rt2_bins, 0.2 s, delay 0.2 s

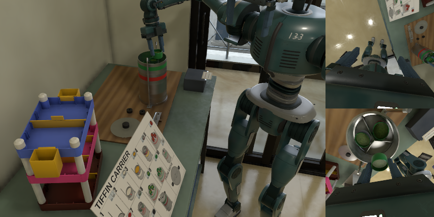R 252 -499 290, 1 25 -97, -100 6 0, 45. L 352 16 587, 0 0 -100, 0 -100 0, 110. Base. Camera 1080 488 916, -53 -61 -60, -75 66 -1

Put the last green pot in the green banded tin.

0 127 128 107 128 128 128 164 128 128 128 128 128 128 0 128 128 128
